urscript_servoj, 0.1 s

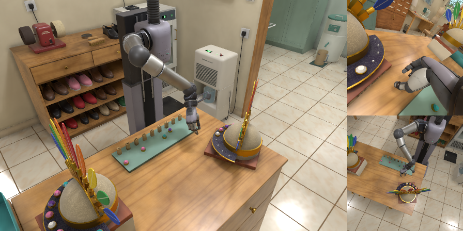R joints 105 34 43 107 48 68 -21, 534 -153 90, 30 17 -94, 48 -88 0, 17, tips 13 18 105, 13 60 105, 6 37 62, -9 34 56. Torso joints 768. Base. Camera 1130 -860 839, -60 55 -58, 68 73 -1
servoj([1.8261, 0.5848, 0.7453, 1.8622, 0.8404, 1.1912, -0.3639])
rq_move(200)
set_thumb([0.013, 0.018, 0.105])
set_index([0.013, 0.060, 0.105])
set_middle([0.006, 0.037, 0.062])
set_ring([-0.009, 0.034, 0.056])
set_torso([0.768])
set_base([0.000, 0.000, 0.0000])

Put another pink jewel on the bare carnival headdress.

servoj([1.8502, 0.7264, 0.6655, 1.9674, 0.7945, 1.2509, -0.2534])
rq_move(201)
set_middle([0.005, 0.037, 0.062])
set_ring([-0.009, 0.034, 0.055])
set_base([0.000, 0.000, -0.0001])
